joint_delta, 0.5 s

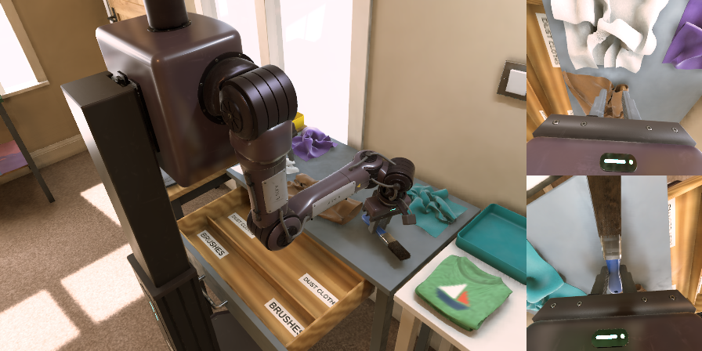R joints 1 -6 2 94 57 -98 -131, 421 -229 841, 0 21 -98, -95 31 6, 22. L joints 26 40 -43 102 -80 -39 33, 419 149 887, 10 -18 -98, 99 0 10, 28. Torso joints 847. Base. Camera -241 -683 1613, 45 67 -59, 78 -61 -10

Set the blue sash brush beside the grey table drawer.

R504479523480490526487495 B500500500
